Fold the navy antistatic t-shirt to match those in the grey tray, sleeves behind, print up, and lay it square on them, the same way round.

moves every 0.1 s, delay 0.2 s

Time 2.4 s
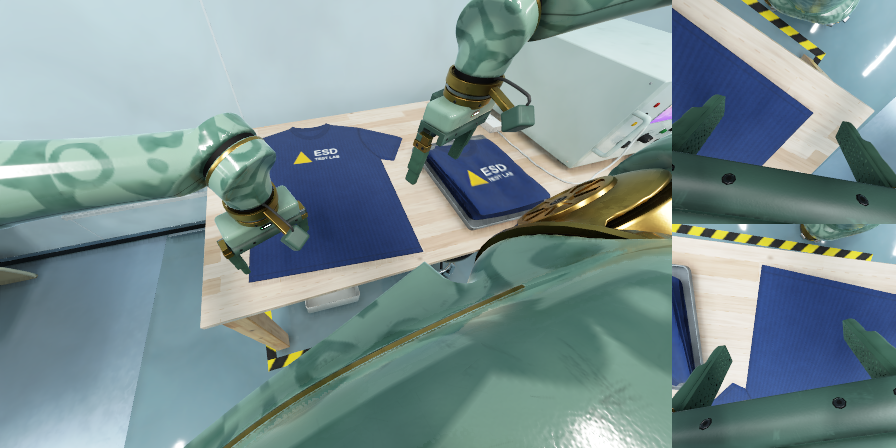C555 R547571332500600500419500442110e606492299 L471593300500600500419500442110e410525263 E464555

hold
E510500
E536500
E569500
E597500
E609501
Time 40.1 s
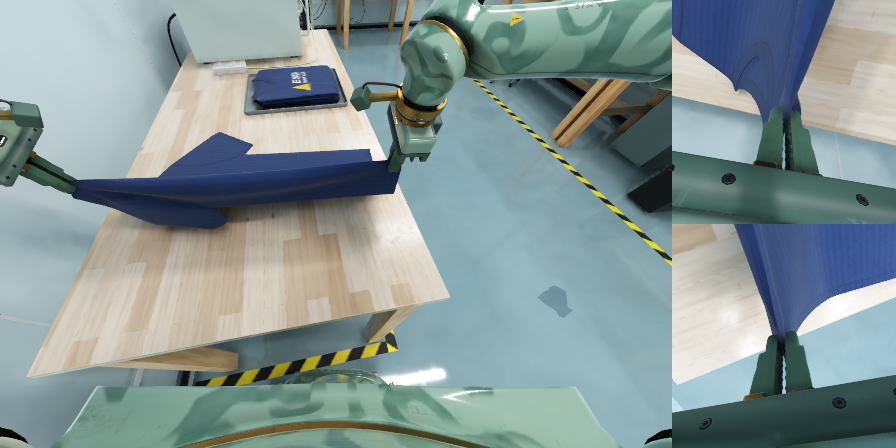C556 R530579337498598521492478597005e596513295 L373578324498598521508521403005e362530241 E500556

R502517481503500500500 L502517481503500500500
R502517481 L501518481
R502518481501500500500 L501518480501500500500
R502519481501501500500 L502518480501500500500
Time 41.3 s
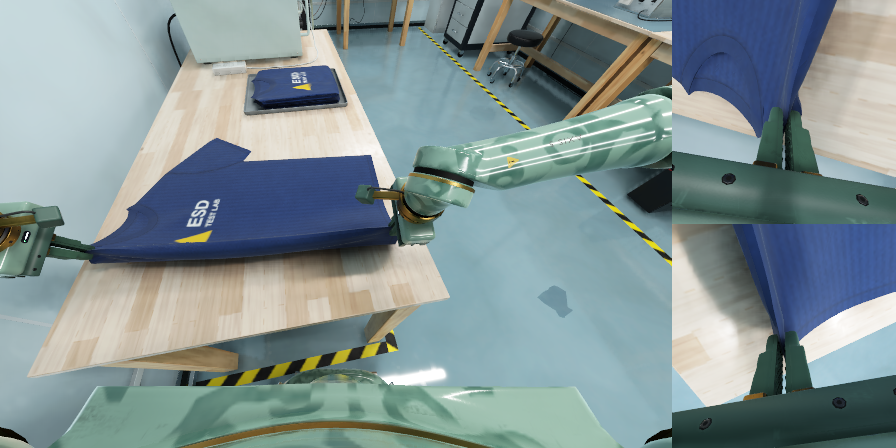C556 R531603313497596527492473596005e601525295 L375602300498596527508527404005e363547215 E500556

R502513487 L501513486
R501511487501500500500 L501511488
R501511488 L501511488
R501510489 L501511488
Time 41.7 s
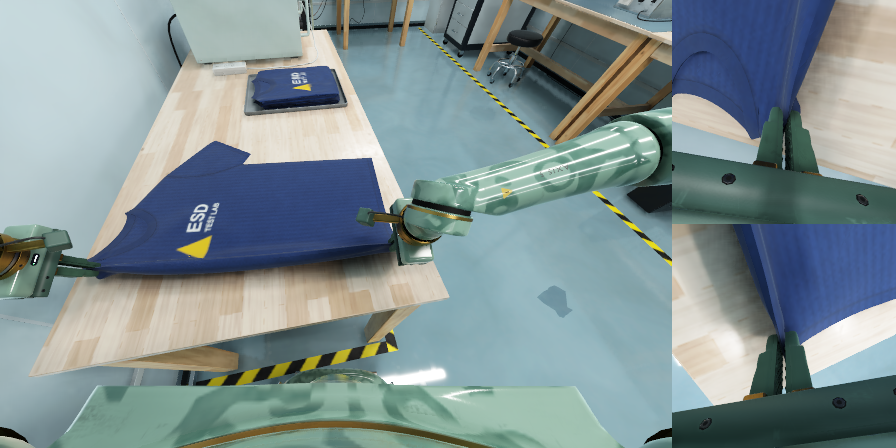C556 R532608308497596527492472596005e601529295 L375607295498596527508527404005e365549209 E500556

R501510489 L501510488e502495490
R501511488 L501510489
R502509489 L502509490
R502506491 L501506491
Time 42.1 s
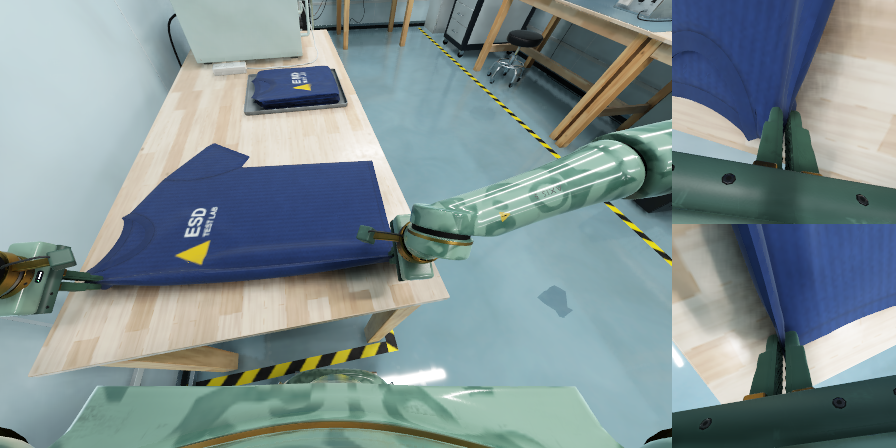C556 R532613303497596528492472596005e600532296 L376612290498596527508527404005e366547204 E500556

R501505491 L501505491
R500505492 L501505492
R500503495 L500503495
R501501498
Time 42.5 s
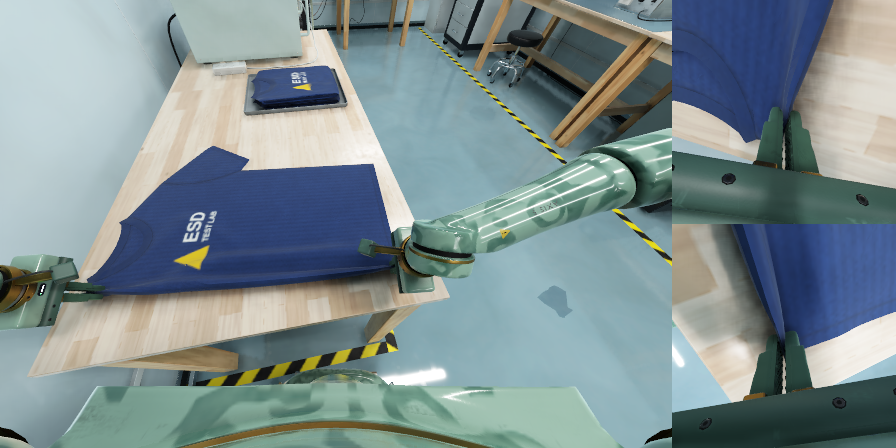C556 R532615299497596528492472596006e600534296 L376615286498596527508527404005e368548201 E500556

hold
hold
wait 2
R500500500500500500540 L500500499500500500540
R500500500500500500540 L500500499500500501540
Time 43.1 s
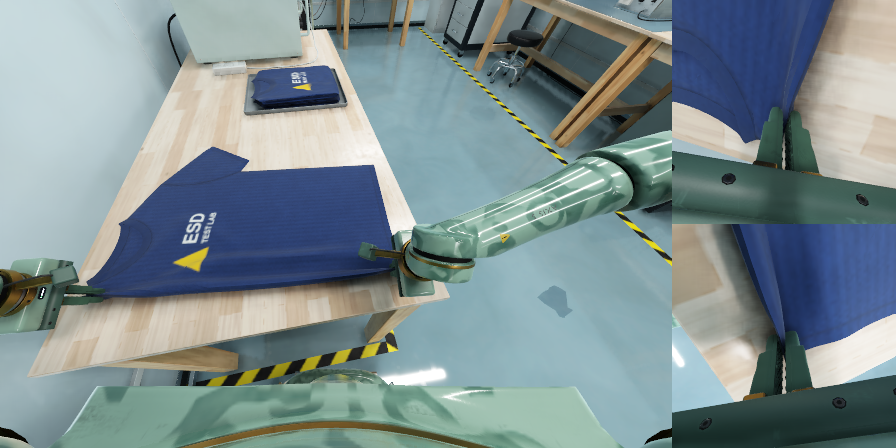C556 R533616299497596528492472596006e600534296 L376615286498596527508527404005e368548200 E500556

R500499500500500499540 L499499500500500501539
R501499500500500499517
hold
R501499500
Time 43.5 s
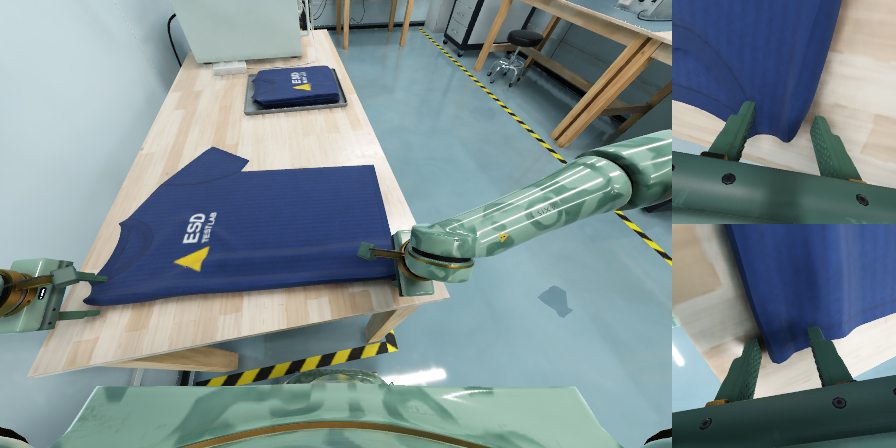C556 R533616299498596528492472596055e599534296 L376615286497596527508527404055e368548200 E500556

R500494499498500500500 L500495499499500500500
R500490498496499500500 L501490498497500500500
R500489498496499500500 L501489497496500500500
R500489498496500500500 L500489498496500499500
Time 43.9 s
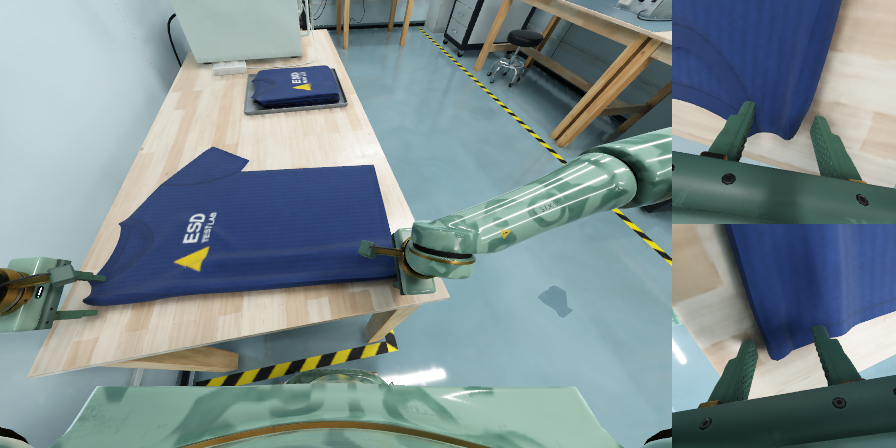C556 R533613298498597524491476597055e600533296 L376612285497597524508525403055e367547201 E500556

R500485501495500499500 L499485500495500499500e496495509
R500482503493500499500 L499481503493500500500e493493516
R500480504492500499500 L500480505492500500500e492492520
R500481504492500499500 L500482505492500499500
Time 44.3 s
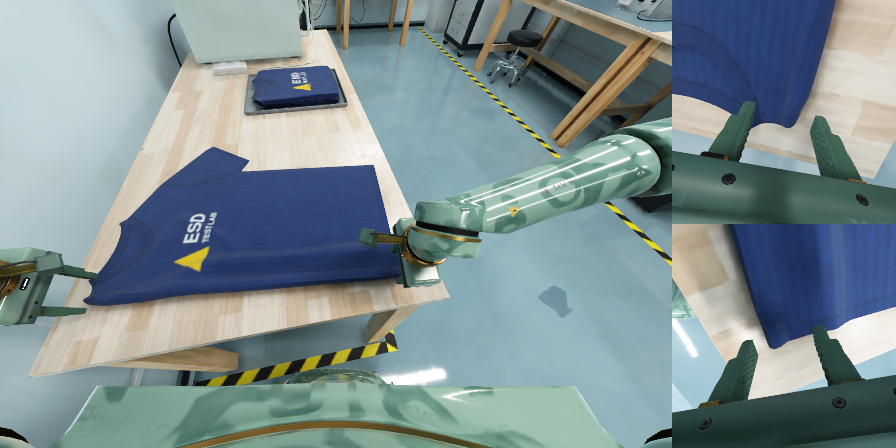C556 R533607299499599517491483598055e602528295 L376606286498598517508517402055e365544205 E500556

R499488503 L500488503
hold
hold
hold
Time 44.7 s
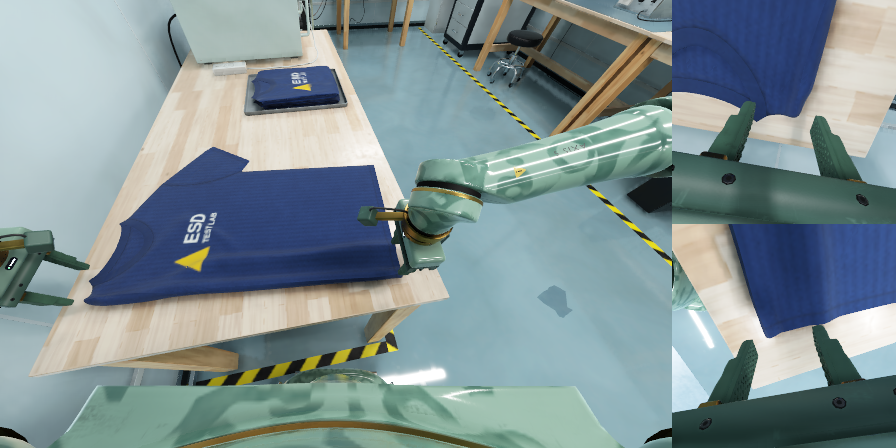C556 R533603300500600510491490599055e602525294 L376602287499599510508510401055e364542210 E500556

R500496513497500501500 L500496513497500500500
R499492526494501501500 L499492527494500500500
R498491532493501500500 L499492533493500499500
R498491531494500499500 L500493532494500499500
R497495532 L499495532497500500500
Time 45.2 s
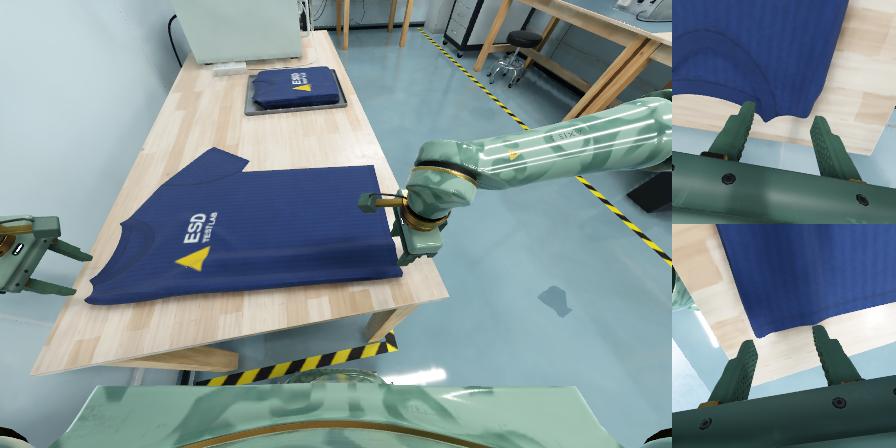C556 R532601308499600504492496600055e601524295 L376600295499600504508504400055e361538224 E500556

R497499535499500500500 L497499535
R497502536 L496501536500500500500
R497502536 L497502536
R497501535 L497502535
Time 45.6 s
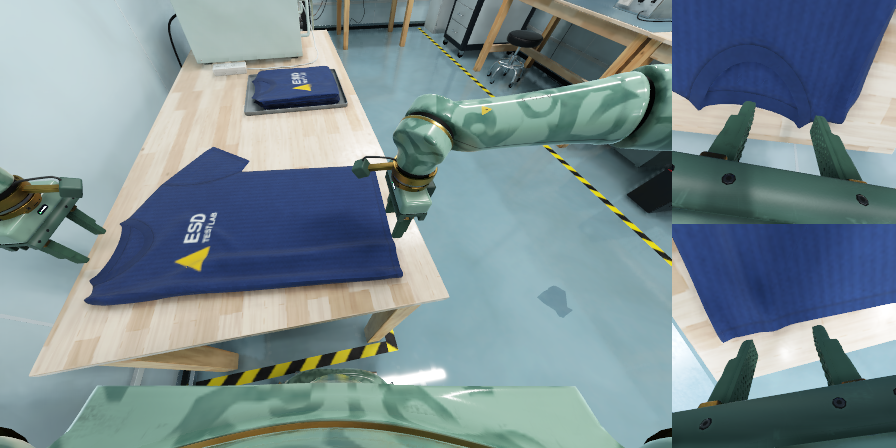C556 R531599323500600499492501600055e595524298 L375598310500600500508500400055e362534242 E500556

R497501536 L497501536
R496502536 L497501536e511493534
R496502535 L496501536
R497501536 L496501536
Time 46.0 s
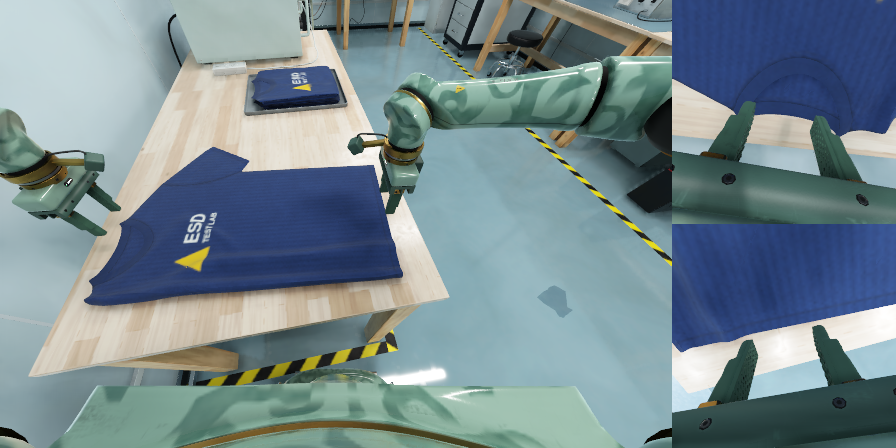C556 R530600339500600499492501600055e587526302 L374599326500600499508499400055e366531258 E500556

R497501536 L497501536
R497502536 L497501536
R497502533501500501500 L497502533
R498501520 L498501520
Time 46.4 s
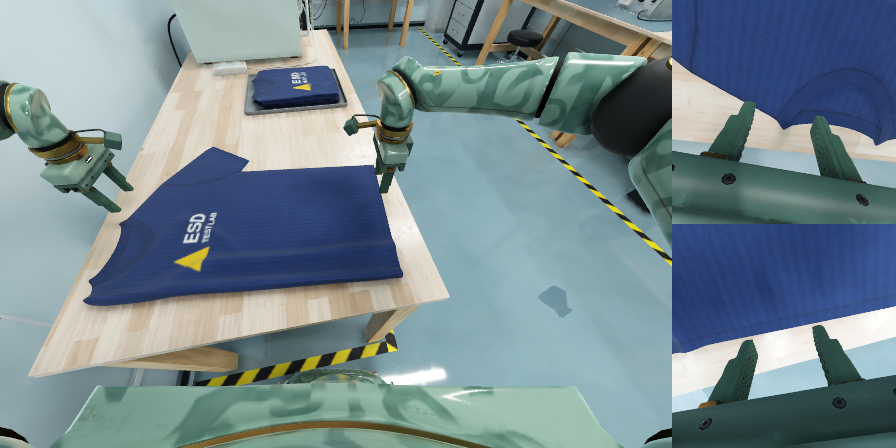C556 R529601355500600499492501600055e576528305 L372600342500600499508499400055e374531273 E500556

R499500507
hold
L500499499
hold
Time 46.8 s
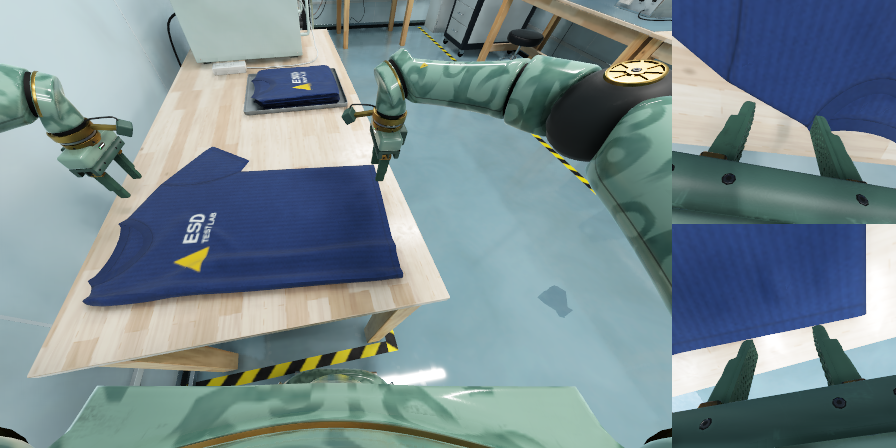C556 R528601363499600500492500600055e571530306 L372600349500600500508500400055e378531279 E500556

hold
hold
hold
R500499500
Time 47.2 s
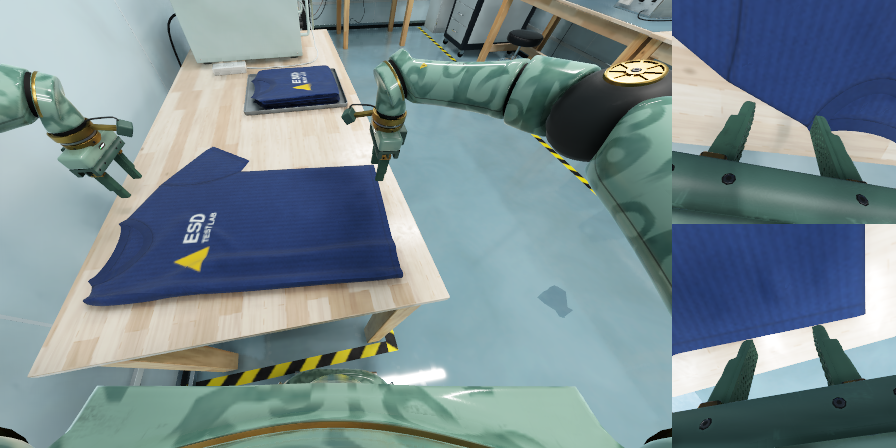C556 R528601362499600500492500600055e571530306 L372600349500600500508500400055e378531279 E500556

R500499500
hold
hold
R500506498 L500506501
R500514497 L500514503
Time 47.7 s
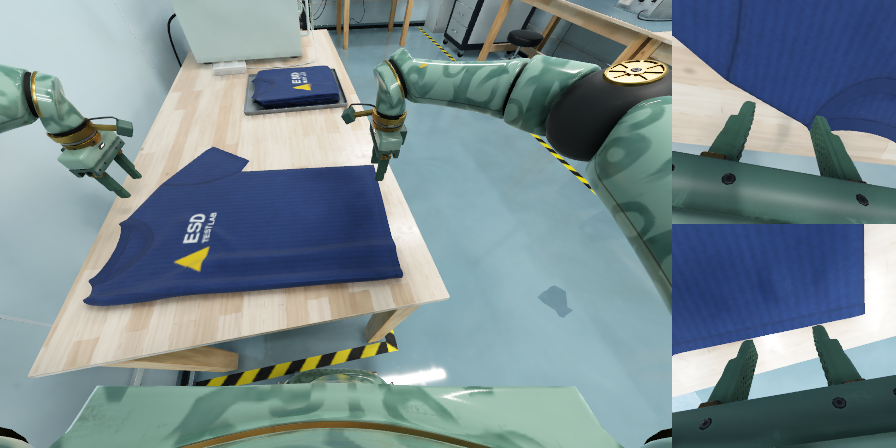C556 R528601363499600500492500600055e571530306 L372600349500600500508500400055e378531279 E500556

R501517497500500499500 L500517505
R501516498 L500515505
R501516498 L500515504
R501516497500499500500 L500515503
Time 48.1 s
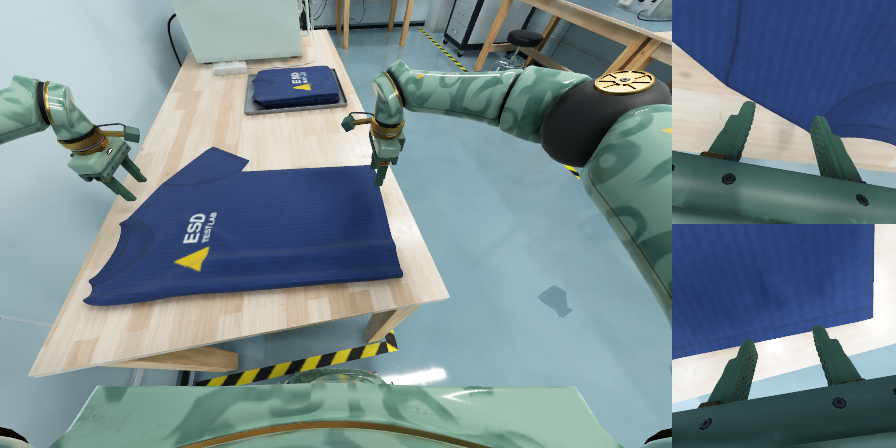C556 R528608362500600500492500600055e571534306 L371607351500600500508500400055e380535281 E500556

R500512498 L500512502
R500509499500500500500 L500508501
R500507499 L500507500
R500507499 L500507500
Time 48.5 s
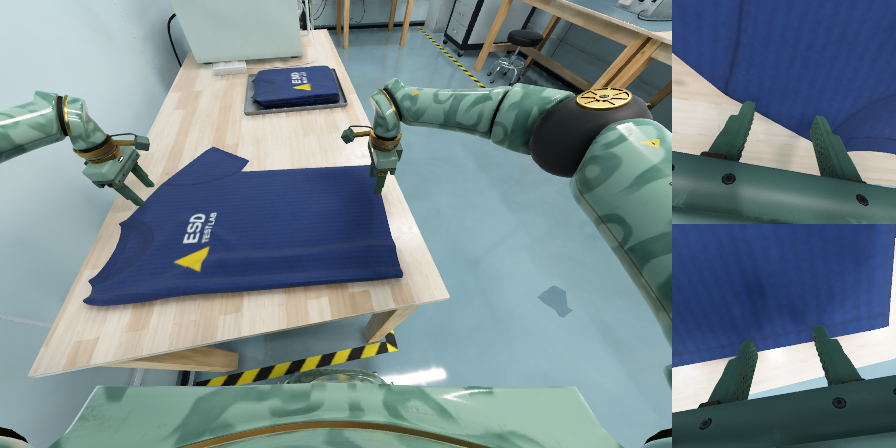C556 R528613361500600500491500600055e570537306 L372612352500600500508500400055e383538284 E500556

R500507499 L500508499
R500507500 L500507499
R500504500
hold
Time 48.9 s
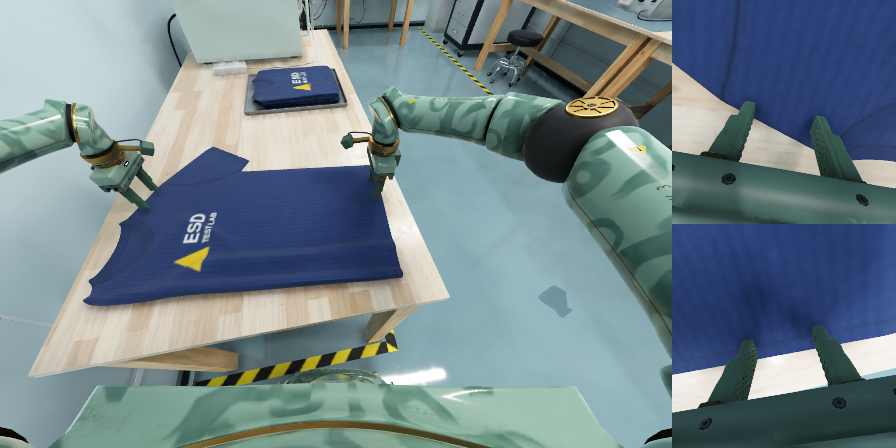C556 R528617361500600500491500600055e570539306 L371616352500600500508500400055e383540284 E500556

R501499499
L500500499
hold
R500500500 L500501499
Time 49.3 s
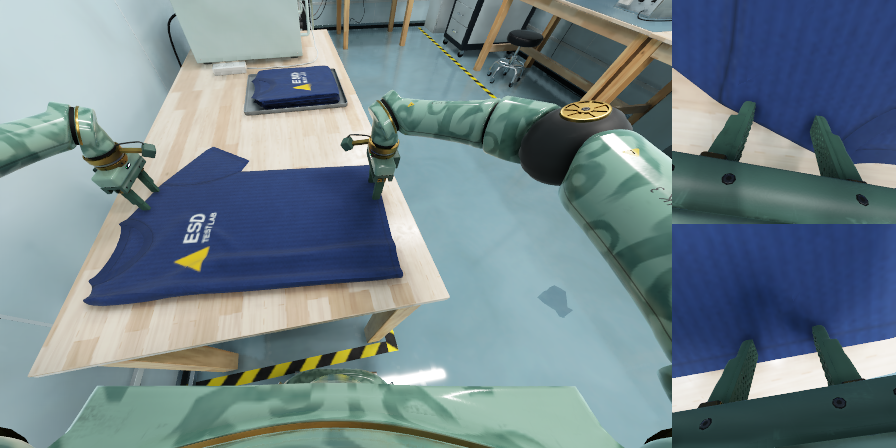C556 R528617361500600500491500600055e570539306 L371616353500600500508500400055e383540284 E500556

R500502500 L500502500
R500503499 L500502500
R500502499 L501502499
R500502499 L501502499
